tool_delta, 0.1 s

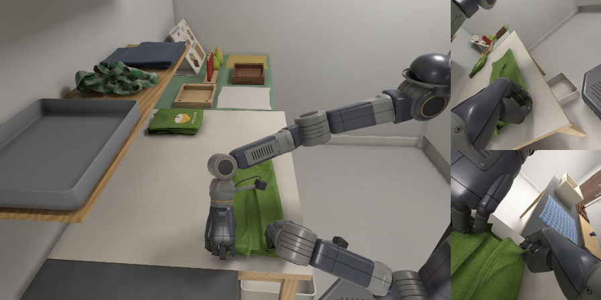R -8 691 506, 0 100 7, -4 7 -100, 0, tips 16 52 119, 30 54 124, 5 55 125, -13 50 122, -28 52 109. L 149 690 500, -1 100 8, -4 8 -100, 0, tips 19 -46 121, 23 -59 126, 3 -55 124, -13 -52 122, -28 -54 109. Base. Camera 1505, -1 57 82, 100 2 0

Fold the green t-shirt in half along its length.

R501498502500500500500t504522486i491484492m500489495r500500500l500499500 L500500501499501500500t501472484i496524490m501509497r500500500l500501500 B500500500
